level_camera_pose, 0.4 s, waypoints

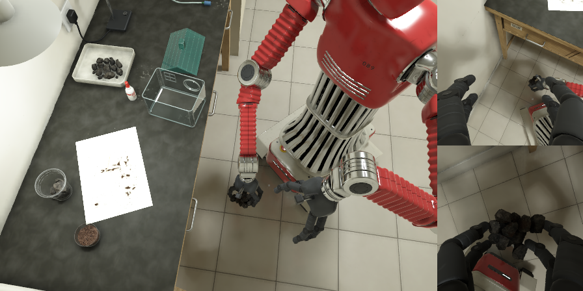R 97 1395 417, 1 96 -26, -90 13 42, 88, tips 19 -43 147, 18 61 147, -18 34 146, -18 -42 147. L 182 880 221, -44 89 -13, -28 0 96, 120, tips 18 68 147, 18 -68 147, -18 -68 147, -18 68 147. Camera 1808, -1 90 43, 100 1 0
R524849354501596474410513542088t500500500i500500500m500500500r500500500 L545720305456589487472500596120t500500500i500500500m500500500r500500500

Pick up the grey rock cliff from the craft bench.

R535821335510597476403516521073t500511499i500477501m500479495r500526495 L545720305456589487472500596119
